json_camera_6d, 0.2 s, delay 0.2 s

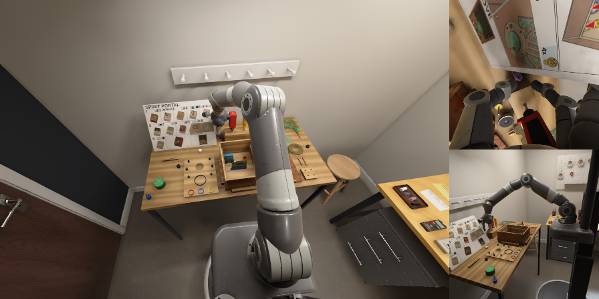R -30 -144 1049, 1 38 92, 18 -91 37, 28, tips 0 -26 175, 30 124 157, 0 25 178, -30 123 159. Base. Head -5 50. Camera 822, 0 -64 -77
{"arm": {"position": [-0.030, -0.144, 1.049], "rotation": [-0.984, -0.157, 0.079, 0.176, -0.912, 0.372], "gripper": 0.028, "thumb": [0.000, -0.026, 0.175], "index": [0.030, 0.124, 0.157], "middle": [0.000, 0.025, 0.178], "ring": [-0.030, 0.123, 0.159]}, "base": [0.000, 0.000, 0.000], "head": [-0.093, 0.881]}

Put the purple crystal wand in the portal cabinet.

{"arm": {"position": [-0.029, -0.140, 1.054], "rotation": [-0.984, -0.158, 0.078, 0.176, -0.913, 0.369], "gripper": 0.029, "thumb": [0.000, -0.027, 0.176], "index": [0.030, 0.124, 0.158], "middle": [0.000, 0.025, 0.178], "ring": [-0.030, 0.125, 0.156]}, "base": [0.000, 0.000, 0.000], "head": [-0.094, 0.881]}
